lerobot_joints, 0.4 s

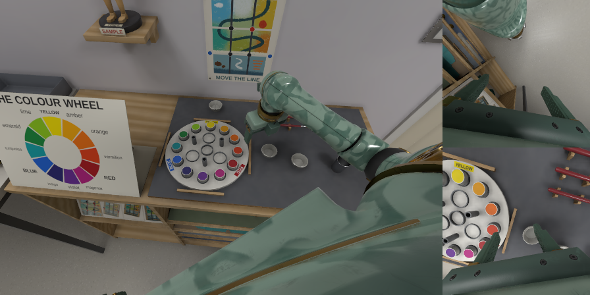R joints 12 42 -12 115 84 -124 -106, 399 -343 913, 15 0 -99, -11 -99 -1, 70. L joints -24 14 -5 108 36 -86 43, 223 275 705, 10 -2 -99, -16 99 -4, 110. Torso joints 401. Base. Head -30 55. Camera 108 -36 1427, 50 -29 -82, -50 -87 0
{"right_j1.pos": 11.7, "right_j2.pos": 42.4, "right_j3.pos": -11.8, "right_j4.pos": 114.8, "right_j5.pos": 84.3, "right_j6.pos": -123.5, "right_j7.pos": -105.7, "right_grip.pos": 64, "left_j1.pos": -24.0, "left_j2.pos": 14.3, "left_j3.pos": -4.6, "left_j4.pos": 107.6, "left_j5.pos": 35.7, "left_j6.pos": -85.5, "left_j7.pos": 42.9, "left_grip.pos": 100, "t1.pos": 401.2, "forward.pos": 0.0, "left.pos": 0.0, "turn_left.pos": 0.0, "pan.pos": -30.1, "tilt.pos": 55.1}

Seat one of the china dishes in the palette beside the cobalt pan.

{"right_j1.pos": -1.9, "right_j2.pos": 43.9, "right_j3.pos": -2.5, "right_j4.pos": 117.3, "right_j5.pos": 78.4, "right_j6.pos": -113.2, "right_j7.pos": -120.4, "right_grip.pos": 64, "left_j1.pos": -24.0, "left_j2.pos": 14.3, "left_j3.pos": -4.6, "left_j4.pos": 107.6, "left_j5.pos": 35.7, "left_j6.pos": -85.7, "left_j7.pos": 43.0, "left_grip.pos": 100, "t1.pos": 400.9, "forward.pos": -0.1, "left.pos": 0.0, "turn_left.pos": 0.0, "pan.pos": -30.0, "tilt.pos": 55.1}
